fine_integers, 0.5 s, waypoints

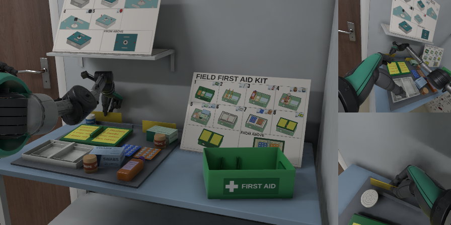R 803 -194 58, 5 25 -97, 98 -21 0, 0, tips 14 38 124, 23 50 125, 6 52 125, -10 40 64, -21 40 57. L 439 34 289, -10 -83 -55, -98 17 -7, 96, tips 15 12 123, 21 -106 124, 4 -106 125, -13 -107 122, -28 -104 102. Base. Camera -598 -711 507, 94 16 -29, 16 -99 -1
80304,-19442,5844,-23016,-18651,-3035,0,1408,3835,12412,2307,4989,12545,561,5228,12486,-1003,4050,6364,-2102,3969,5738,43901,3418,28891,14418,-17782,8525,9600,1503,1195,12310,2112,-10563,12425,399,-10616,12531,-1257,-10691,12154,-2813,-10436,10222,0,0,0

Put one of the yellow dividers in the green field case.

78180,-22107,9567,-24348,-18179,-3924,3,1831,6204,11535,2127,4198,12149,514,4237,11998,-995,4043,5897,-2088,3946,5461,43878,3404,28906,14412,-17788,8533,9600,1503,1195,12310,2112,-10563,12425,399,-10616,12531,-1257,-10691,12154,-2813,-10436,10223,-1,0,0
